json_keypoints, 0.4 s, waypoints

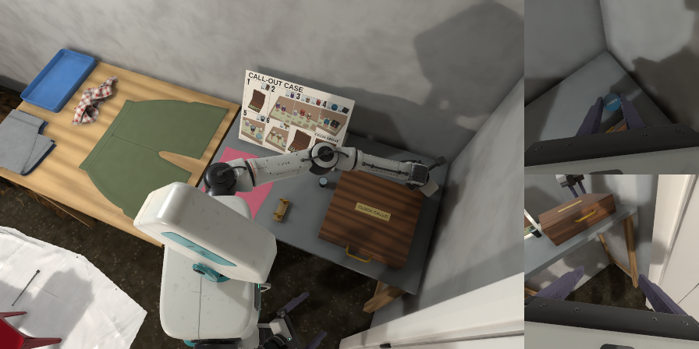R 300 -81 809, 65 51 -56, 36 -86 -37, 128. L 736 357 856, 39 27 -88, 57 -82 0, 39. Base. Camera 229 -205 2114, -6 45 -89, 100 -3 -8
{"right": {"points": [222.6, -142.9, 876.9, 273.5, -17.8, 836.3, 326.8, -144.8, 781.9]}, "left": {"points": [689.7, 324.9, 961.3, 753.4, 332.7, 855.6, 719.5, 381.5, 855.5]}, "base": [0.0, 0.0, 0.000]}

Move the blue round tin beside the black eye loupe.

{"right": {"points": [222.4, -143.1, 877.0, 273.3, -18.0, 836.4, 326.6, -144.9, 782.1]}, "left": {"points": [659.8, 328.2, 1033.6, 721.3, 332.8, 927.7, 698.0, 376.6, 927.7]}}
